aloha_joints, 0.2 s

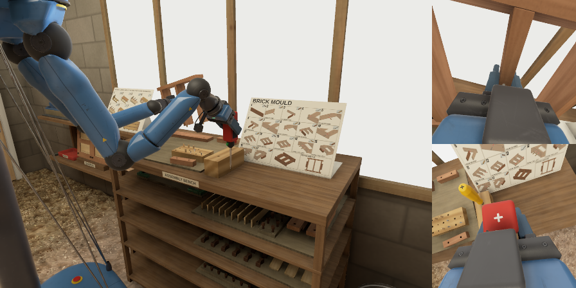R joints 30 17 116 24 -93 -25, 584 -406 199, 70 5 -71, 8 -100 0, 46. L joints -7 25 77 -51 -19 64, 803 180 218, 99 13 -1, 13 -96 25, 22. Torso joints 641. Base. Camera -122 -1107 455, 63 71 -30, 74 -67 -3
[-0.129, 0.434, 1.346, -0.897, -0.338, 1.119, 0.23, 0.530, 0.301, 2.017, 0.415, -1.627, -0.431, 0.49, 0.641, 0.000, 0.000, 0.000]

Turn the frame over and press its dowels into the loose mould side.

[-0.164, 0.486, 1.192, -1.330, -0.406, 1.370, 0.00, 0.533, 0.299, 2.023, 0.418, -1.630, -0.431, 0.39, 0.642, 0.000, 0.000, 0.000]
